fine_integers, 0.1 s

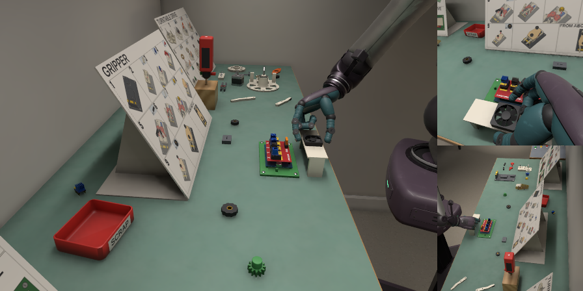R 334 61 914, -23 64 -74, 94 35 1, 34, tips 15 13 124, 15 81 125, 6 43 73, -10 41 64, -22 40 56. Base. Camera 237 800 1259, 37 -80 -46, -91 -43 1
33439,6076,91432,-14105,-20381,-5574,3444,1482,1272,12446,1461,8101,12533,625,4332,7311,-1005,4054,6422,-2188,3990,5639,0,0,0

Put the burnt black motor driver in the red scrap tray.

33436,6060,91456,-14105,-20385,-5581,3447,1495,1213,12448,1460,8176,12533,626,4353,7434,-1005,4045,6578,-2174,3962,5940,0,-1,0
